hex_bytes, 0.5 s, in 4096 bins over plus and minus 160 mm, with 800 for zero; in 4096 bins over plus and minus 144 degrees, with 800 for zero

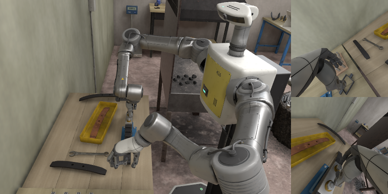R -51 791 1114, 0 100 -1, -11 1 99, 11, tips 17 31 122, 18 71 124, 7 47 80, -11 43 71. L -46 706 658, 0 100 0, 100 0 2, 50, tips 13 -17 134, 26 -84 135, 7 -84 135, -11 -44 72. Base. Camera 939, 3 52 86, 100 -5 0

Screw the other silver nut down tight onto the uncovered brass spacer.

8098268077FC7FB470E27800800800800800800800800800800800800800800800800800800836800800800800800800800800800800800800800800800
